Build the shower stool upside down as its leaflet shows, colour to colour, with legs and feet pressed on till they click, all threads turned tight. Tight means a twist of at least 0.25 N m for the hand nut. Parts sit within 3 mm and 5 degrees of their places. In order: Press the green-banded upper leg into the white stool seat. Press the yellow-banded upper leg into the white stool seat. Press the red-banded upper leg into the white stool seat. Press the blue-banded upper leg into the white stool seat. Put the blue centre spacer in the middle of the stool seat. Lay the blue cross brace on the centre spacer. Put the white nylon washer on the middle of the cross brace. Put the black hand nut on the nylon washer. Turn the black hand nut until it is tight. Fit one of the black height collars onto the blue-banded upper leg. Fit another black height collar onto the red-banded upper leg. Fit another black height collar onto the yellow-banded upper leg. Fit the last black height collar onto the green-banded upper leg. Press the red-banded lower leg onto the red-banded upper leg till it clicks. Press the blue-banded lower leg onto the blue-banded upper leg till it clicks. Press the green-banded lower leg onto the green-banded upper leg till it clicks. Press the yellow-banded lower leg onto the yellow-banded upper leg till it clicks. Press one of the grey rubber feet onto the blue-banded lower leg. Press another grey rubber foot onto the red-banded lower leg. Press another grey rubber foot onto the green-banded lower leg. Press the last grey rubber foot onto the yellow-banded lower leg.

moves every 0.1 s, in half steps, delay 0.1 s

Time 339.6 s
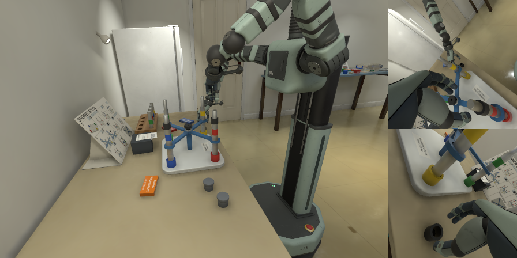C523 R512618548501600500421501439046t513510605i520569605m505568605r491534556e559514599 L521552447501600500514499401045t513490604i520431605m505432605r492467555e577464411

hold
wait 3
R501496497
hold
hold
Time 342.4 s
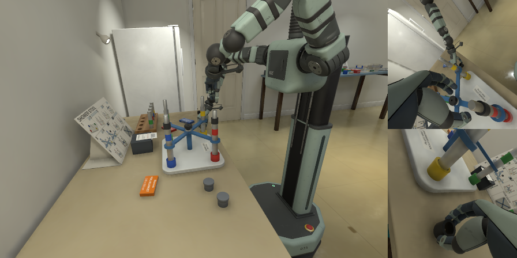C523 R511624547500600500421500438025t513520604i520559606m505558605r491534550e555519596 L521552447501600500514499401045t513490604i520431605m505432605r492467555e577463411

R501418483500494500500
R500400474500488500500
R501394468500486500500e530458516
R500394467500486500500r500501499e528464513
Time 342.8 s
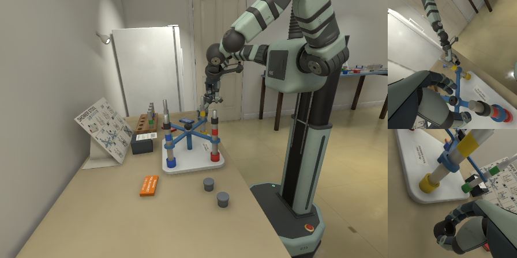C523 R510609544499600500424500435025t513520604i520559606m505558605r491535548e561511600 L521552447501600500514499401045t513490604i520431605m505432605r492467555e577463411

R499394465502486499500
R499394465502484499500
R499392465500484500500
R500392464500486500500
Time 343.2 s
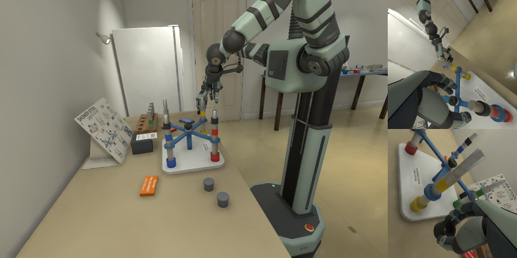C523 R510587538499600500431500427025t513520604i520559606m505558605r491536547e565502601 L521552447501600500514499401045t513490604i520431605m505432605r492467555e577463411

R500394464500486500500
R501396461500484500500
R500404450502478499500
R497412437502472499500
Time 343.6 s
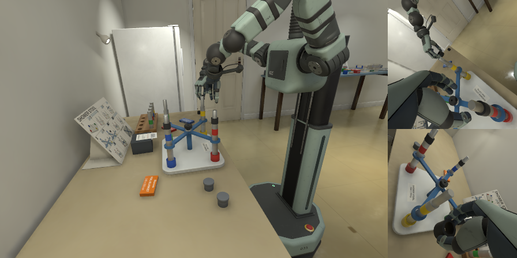C523 R510565530499600500440499420025t513520604i520559606m505558605r491536547e567492599 L521552447501600500514499401045t513490604i520431605m505432605r492467555e577463411

R498434427499468498500
R499460426499468498500
R499498448500478500500
R500524474500488500500e472508483
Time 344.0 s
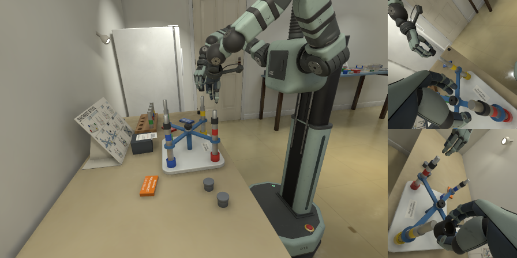C523 R509551517500600500458500409025t513520604i520559606m505558605r491536547e562481589 L521552447501600500514499401045t513490604i520431605m505432605r492467555e577463411

R503524493
R503510501498500501500
hold
hold
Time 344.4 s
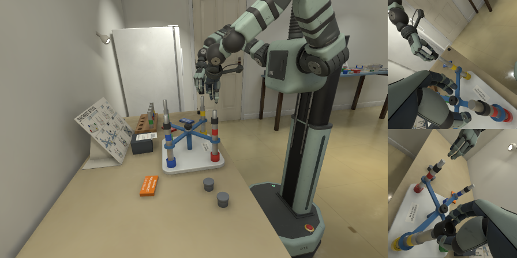C523 R509555513500600500463500407025t513520604i520559606m505558605r491536547e558482587 L521552447501600500514499401045t513490604i520431605m505432605r492467555e577463411

hold
hold
R502500499
hold
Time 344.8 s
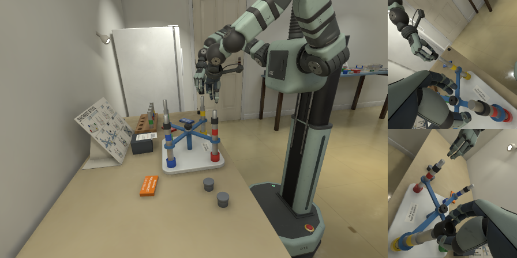C523 R509555513500600500463500407025t513520604i520559606m505558605r491536547e558482587 L521552447501600500514499401045t513490604i520431605m505432605r492467555e577463411

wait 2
R504500499
R506504501
R507508503498500501500
R505510504
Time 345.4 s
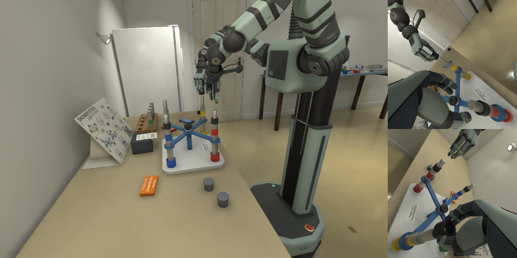C523 R509556514499600500463500407025t513520604i520559606m505558605r491536547e558483587 L521552447501600500514499401045t513490604i520431605m505432605r492467555e577463411

R505508504
R504508502
R504510499
R503510498
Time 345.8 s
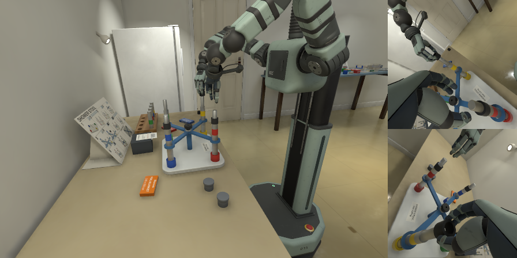C523 R510558514499600499463499407025t513520604i520559606m505558605r491536547e558484588 L521552447501600500514499401045t513490604i520431605m505432605r492467555e577463411

R502508499
R503508501
R503506501
hold
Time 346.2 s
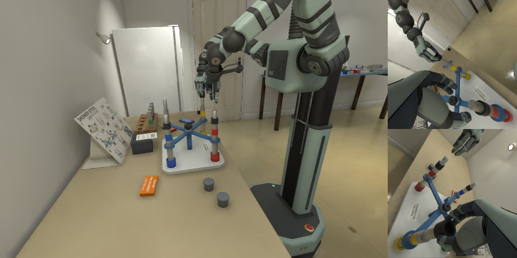C523 R510560514499600499463499407025t513520604i520559606m505558605r491536547e558485588 L521552447501600500514499401045t513490604i520431605m505432605r492467555e577463411

hold
hold
R502518499498500501500
R502536499
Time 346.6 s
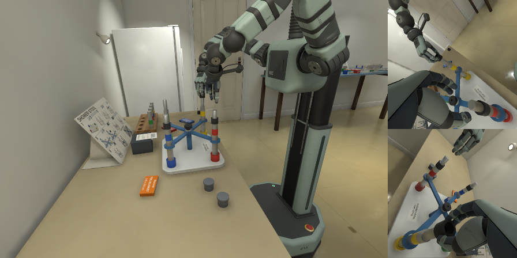C523 R510560514499600499463499407025t513520604i520559606m505558605r491536547e558485588 L521552447501600500514499401045t513490604i520431605m505432605r492467555e577463411

R502546499
R502546499
R503542501
R504534499
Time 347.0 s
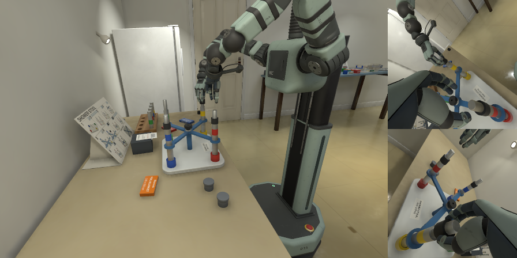C523 R509570514499600499462498407025t513520604i520559606m505558605r491536547e555489588 L521552447501600500514499401045t513490604i520431605m505432605r492467555e577463411

R504520499
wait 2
Rt501508499i499495499m500496499
R502500499500498500500t500503500i500498500m500499500
Rt500499500i500501500m500501500
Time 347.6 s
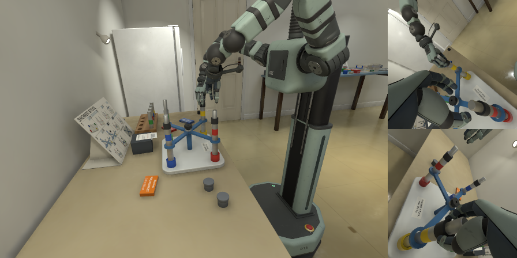C523 R510574514499600499463498407025t513520604i520559606m505558605r491536547e553491587 L521552447501600500514499401045t513490604i520431605m505432605r492467555e577463411

hold
Ri500501500m500501500
Rt500499500i500501500m500501500
R502490499t500497500i500503500m500503500
R502478499500502500500t500493500i500507500m500507500r500499502
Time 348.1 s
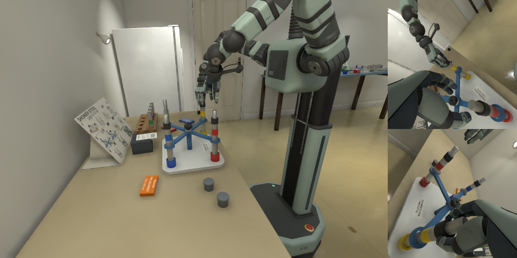C523 R509574514499600499463498407029t512518604i520560606m505560605r491536547e553491587 L521552447501600500514499401045t513490604i520431605m505432605r492467555e577463411

R502464499t500492500i500508500m500508500r500498505
R503456498r500498506
R502452499
R503450501r500500504
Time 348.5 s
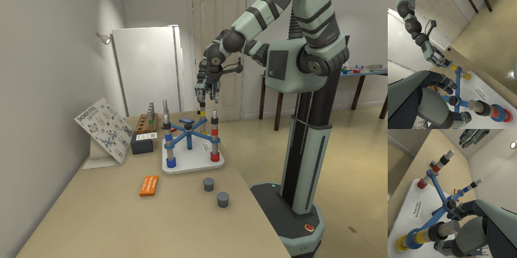C523 R509568514499600498463498407044t512511605i520568606m505567605r492534551e555488588 L521552447501600500514499401045t513490604i520431605m505432605r492467555e577463411

R501450509500506500500e519488511
R500452519500514500500e524494518
R500468536500524500500
R501488549500532500500
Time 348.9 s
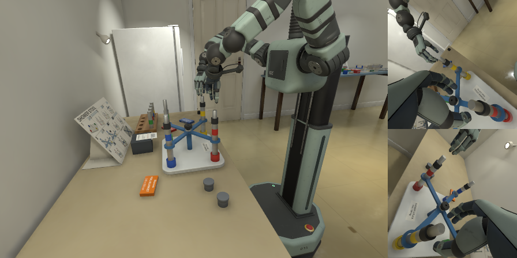C523 R509558516499600498458498409046t512510605i520569606m505568605r492534555e560485590 L521552447501600500514500401045t513490604i520431605m505432605r492467555e577463411

R501504557500538500500
R500512558502540499500
R500520558502540499500
R500524558501538502500
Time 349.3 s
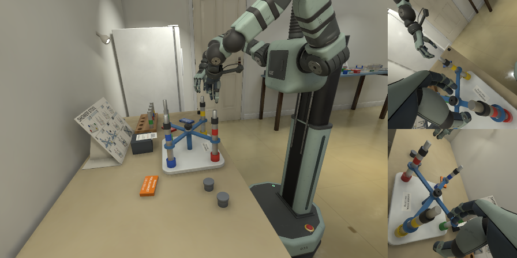C523 R509558527499600498437498423046t512510605i520569606m505568605r491534555e567489598 L521552447501600500514499401045t513490604i520431605m505432605r492467555e577463411

R500526558501538502500
R500526558502540499500
R501526559502540499500
R501526557501540502500
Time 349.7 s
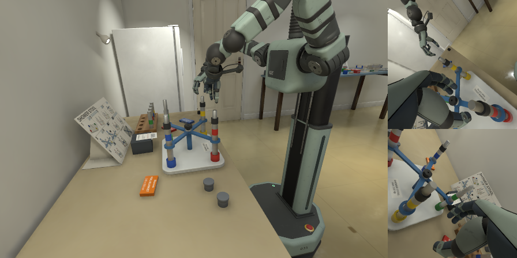C523 R508563539499600499418498443046t512510605i520569606m505568605r491534555e573496604 L521552447501600500514499401045t513490604i520431605m505432605r492467555e577463411

R501526557501538502500e519546518
R501526557500538500500e518550517
R500526558502538499500e516544513
R500528558502540499500
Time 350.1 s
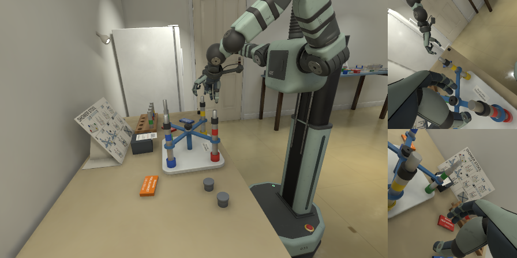C523 R508569551498600499405498468046t512510605i520569606m505568605r491534555e578506608 L521552447501600500514499401045t513490604i520431605m505432605r492467555e577463411

R501526557502540499500
R501524557501540502500
R501526557501538502500
R501526557500538500500
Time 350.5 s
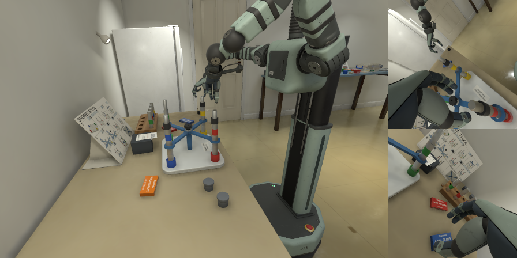C523 R507575563499600499400499496046t512510605i520569606m505568605r491534555e581514610 L521552447501600500514499401045t513490604i520431605m505432605r492467555e577463411

R502526558502538499500
R500526558503540501500
R500526558501540502500
R500526558500540500500
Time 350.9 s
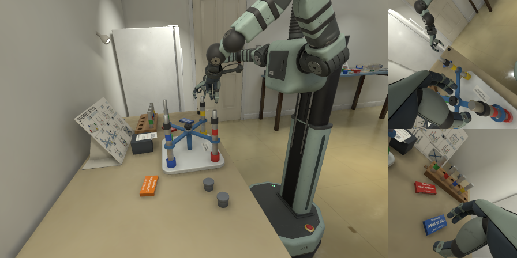C523 R507581576499600500403499524046t512510605i520569606m505568605r491534555e583517611 L521552447501600500514499401045t513490604i520431605m505432605r492467555e577463411

R502526558500540500500
R501524557503538501500
R501526557503538501500e477474491
R500526555500538500500e473474489
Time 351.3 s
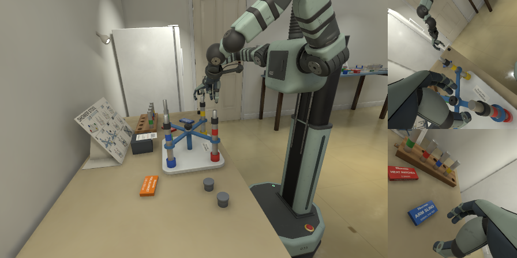C523 R506587588499600500414499550046t512510605i520569606m505568605r491534555e581515610 L521552447501600500514499401045t513490604i520431605m505432605r492467555e577463411

R500526555500538500500e468470485
R501524557500538500500
R501524557500540500500
R500524555501540502500
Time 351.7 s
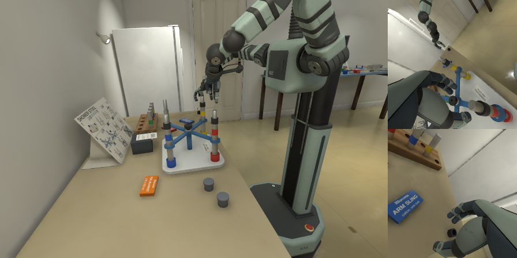C523 R506593600499600500431500572046t512510605i520569606m505568605r491534555e575510607 L521552447501600500514499401045t513490604i520431605m505432605r492467555e577463411

R500526555501538502500
R500526558500538500500
R500526558500538500500
R500526555502538499500
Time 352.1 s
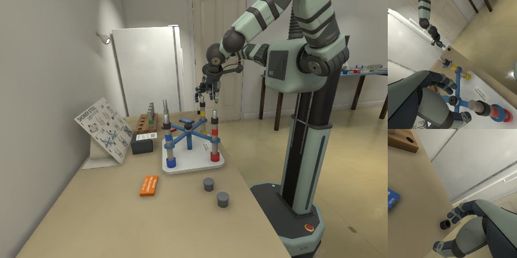C523 R506599612499600500454500589046t512510605i520569606m505568605r491534555e567507603 L521552447501600500514499401045t513490604i520431605m505432605r492467555e577463411

R500526555502538499500
R501526557500540500500
R500524555500540500500
R500526555500538500500
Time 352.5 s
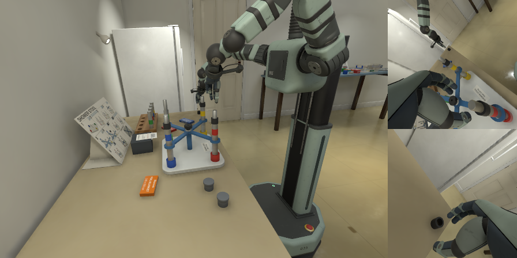C523 R505605624500600500481500598046t512510605i520569606m505568605r491534555e557510597 L521552447501600500514499401045t513490604i520431605m505432605r492467555e577463411

R500536555501536502500
R503546551503534501500
R501548531500522500500
R502544513500510500500
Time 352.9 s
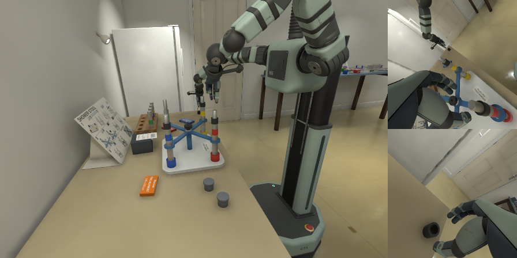C523 R505613636500600500507500600046t512510605i520569606m505568605r491534555e549520590 L521552447501600500514499401045t513490604i520431605m505432605r492467555e577463411

R504524502
R504506499
hold
hold
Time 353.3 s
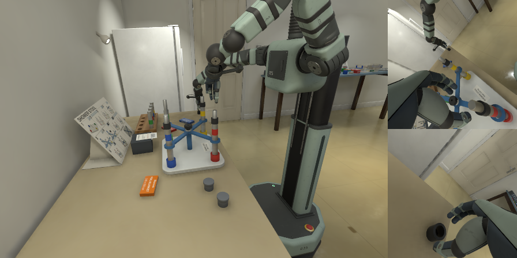C523 R505619638500600500512500599046t512510605i520569606m505568605r491534555e546527586 L521552447501600500514499401045t513490604i520431605m505432605r492467555e577463411

hold
hold
R502496499500502500500
R504494499
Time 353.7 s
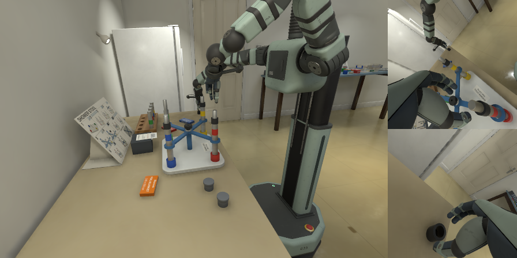C523 R504619638500600500512500599046t512510605i520569606m505568605r491534555e546527586 L521552447501600500514499401045t513490604i520431605m505432605r492467555e577463410

hold
hold
hold
R503514501
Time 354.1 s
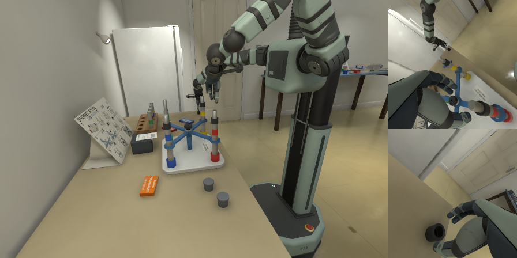C523 R505619638500600500512500599046t512510605i520569606m505568605r491534555e546527586 L521552447501600500514499401045t513490604i520431605m505432605r492467555e577463411

R502532503
R504538502
R502532499t500502500i499498500m500498500
R503516498501498502500t500506500i499495500m500495500
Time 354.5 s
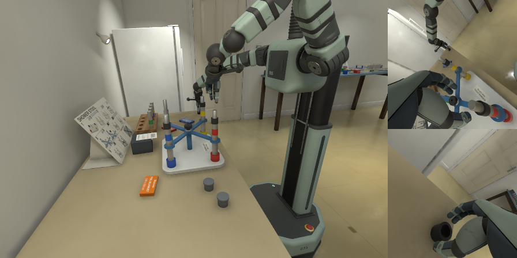C523 R505625639500600500513500599046t512510605i520569606m505568605r491534555e545534583 L521552447501600500514499401045t513490604i520431605m505432605r492467555e577463411

Rt500509500i500491500m500492500
R504496499t500511500i500490500m500490500
Rt500506500i500494500m500495500
Rt500504500i500495500m500495500
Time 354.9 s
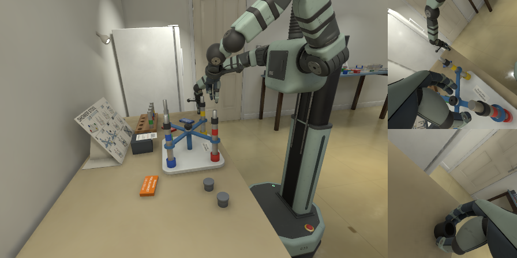C523 R505627639500600500512500599028t512519605i520559606m505560605r491534555e546536582 L521552447501600500514499401045t513490604i520431605m505432605r492467555e577463411

Rt500502499i500498499m500498499
Rt501507498i500496498m500497498r500500499
Rt501512497i499495498m500495498r500500497
hold
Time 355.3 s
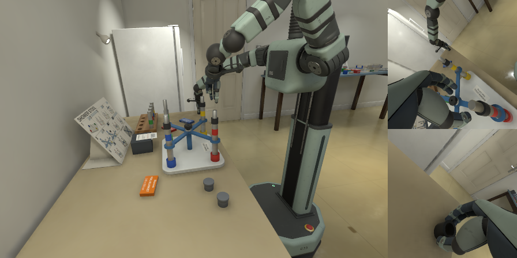C523 R505627639500600500512500599026t513519604i520557605m505559605r491534555e546536582 L521552447501600500514499401045t513490604i520431605m505432605r492467555e577463411

R503496498i499495499
R503488498r500500498
R503480498r500500498
R502480499
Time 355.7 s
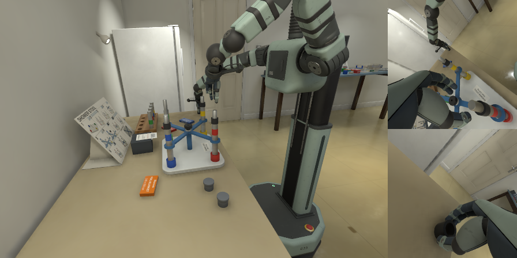C523 R505626639500600500512500599025t513520604i520557605m505559605r492534551e546535583 L521552447501600500514499401045t513490604i520431605m505432605r492467555e577463411

R503482498r500500498
R499466491500498500500
R496446479500492500500
R484436451500480500500r500501498
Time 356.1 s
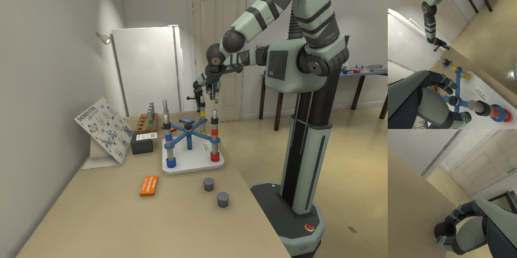C523 R504620637500600500510500599025t513520604i520557605m505559605r492534549e546530585 L521552447501600500514499401045t513490604i520431605m505432605r492467555e577463411

R477440422500470500500
R469442406500464500500
R469446403500464500500e505452504
R468448401500462500500r500501499e502460499
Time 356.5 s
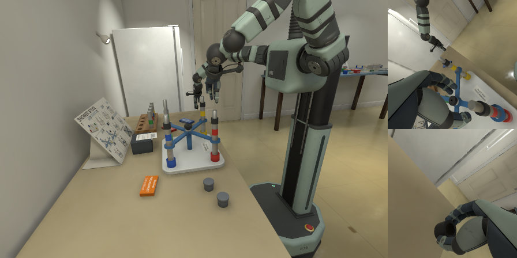C523 R499608622500600500489500599025t513520604i520557605m505559605r492535548e548515589 L521552447501600500514499401045t513490604i520431605m505432605r492467555e577463410

R469448403499462498500
R468448404499462498500
R467446402500462500500
R469448403500462500500
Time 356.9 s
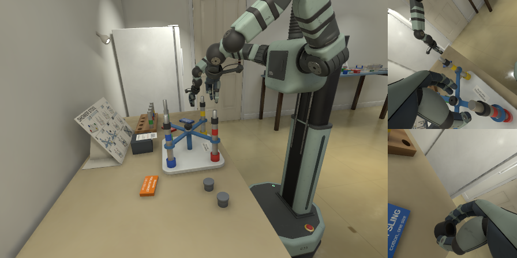C523 R492598602500600500462500593025t513520604i520557605m505559605r491536547e549506588 L521552447501600500514499401045t513490604i520431605m505432605r492467555e577463411

R467448399500462500500
R467448399500462500500
R469448403499462498500
R469448403497462499500e490474473
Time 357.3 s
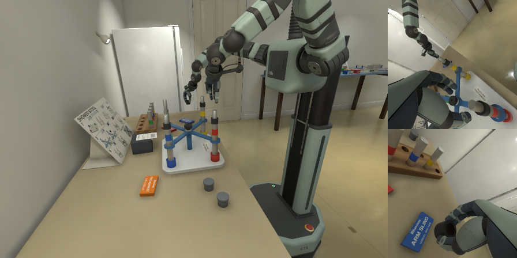C523 R485587581500600501438499579025t513520604i520557605m505559605r491536547e546498583 L521552447501600500514499401045t513490604i520431605m505432605r492467555e577463411

R468448401498462501500e487476470
R469448403500462500500e486474464
R468448401500462500500e485474459
R468448404500462500500
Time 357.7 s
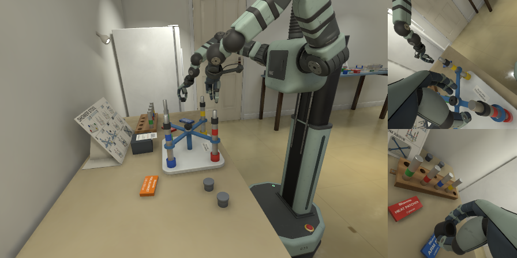C523 R478577561500600501419500559025t513520604i520557605m505559605r491536547e544492577 L521552447501600500514499401045t513490604i520431605m505432605r492467555e577463411

R469448403498462501500
R468448401497462499500
R468448404499462498500
R468448401500460500500
